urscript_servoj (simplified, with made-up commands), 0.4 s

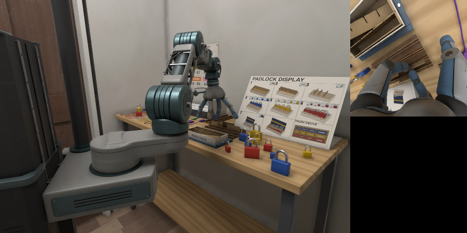R joints 1 -53 40 72 17 70 -3, 550 335 892, 7 -9 -99, 78 62 0, 8, tips 0 -14 157, 104 0 152, 0 13 156, -105 0 152. Torso joints 531. Base. Camera 90 -569 1146, 25 94 -24, 96 -27 -4
servoj([0.0090, -0.9202, 0.6909, 1.2507, 0.3029, 1.2131, -0.0464])
rq_move(242)
set_thumb([0.000, -0.014, 0.157])
set_index([0.104, 0.000, 0.152])
set_middle([0.000, 0.013, 0.156])
set_ring([-0.105, 0.000, 0.152])
set_torso([0.531])
set_base([0.000, 0.000, 0.0000])

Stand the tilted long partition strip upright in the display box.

servoj([0.1391, -1.0822, 0.5235, 1.5033, 0.2292, 1.1590, -0.4199])
rq_move(237)
set_thumb([0.000, -0.015, 0.158])
set_index([0.123, 0.000, 0.138])
set_middle([0.000, 0.015, 0.157])
set_ring([-0.123, 0.000, 0.138])
set_base([0.000, 0.000, -0.0001])
